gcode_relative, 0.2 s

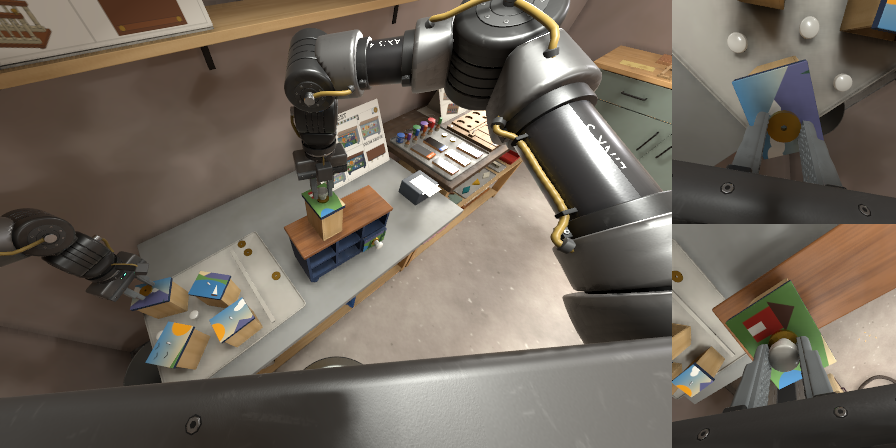R 537 -4 369, 0 0 -100, 19 -98 0, 26. L 403 518 156, 0 0 -100, -96 29 0, 30. Base. Camera 123 -6 796, 59 -5 -81, -8 -100 0

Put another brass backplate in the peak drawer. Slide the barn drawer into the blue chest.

T1 G91 G1 X-0.2 Y0.0 Z2.5 A-0.1 B-0.1 C8.6 S0.2
T2 G91 G1 X1.1 Y0.2 Z-1.3 A0.0 B0.0 C0.0 S0.0
